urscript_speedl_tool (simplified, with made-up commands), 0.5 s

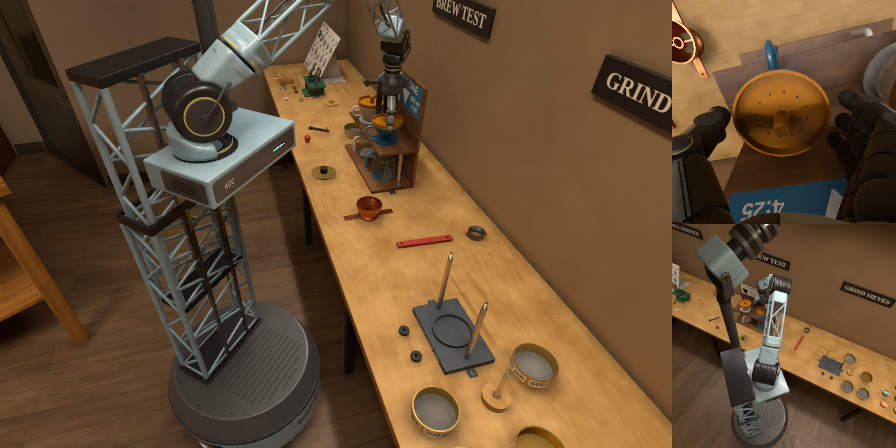R 196 671 1460, -2 100 0, 0 0 100, 129, tips 0 -78 175, 30 71 178, 0 75 178, -30 71 178. Base. Camera 1738, 0 63 77, 100 0 0

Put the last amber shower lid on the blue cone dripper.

speedl(in_tool([0.000, 0.000, -0.020, 0.00, 0.00, 0.00]), a=5)
rq_move(42)
set_thumb([0.000, 0.003, 0.002])
set_index([0.000, 0.000, 0.000])
set_middle([0.000, -0.004, 0.000])
set_ring([0.000, 0.000, 0.000])
set_base([0.000, 0.000, 0.000])
